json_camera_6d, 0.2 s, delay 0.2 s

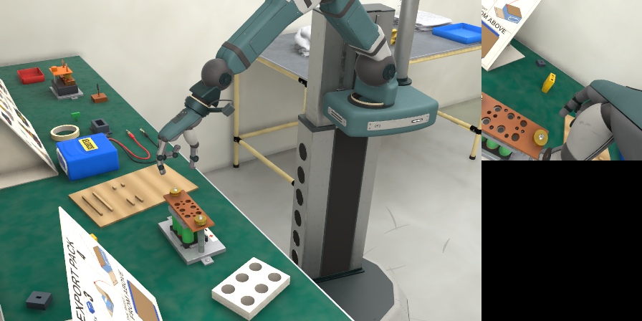R -150 15 1248, 1 93 36, -91 15 -38, 37, tips 15 11 124, 15 84 126, 6 43 74. Base. Camera 776, 1 -88 -48
{"arm": {"position": [-0.150, 0.015, 1.248], "rotation": [0.412, 0.321, -0.853, -0.911, 0.154, -0.382], "gripper": 0.037, "thumb": [0.015, 0.011, 0.124], "index": [0.015, 0.084, 0.126], "middle": [0.006, 0.043, 0.074]}, "base": [0.000, 0.000, 0.000]}

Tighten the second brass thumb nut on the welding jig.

{"arm": {"position": [-0.093, -0.051, 1.258], "rotation": [0.533, 0.379, -0.757, -0.823, 0.022, -0.568], "gripper": 0.058, "thumb": [0.015, -0.003, 0.124], "index": [0.015, 0.097, 0.126], "middle": [0.006, 0.044, 0.074]}, "base": [0.000, 0.000, 0.000]}
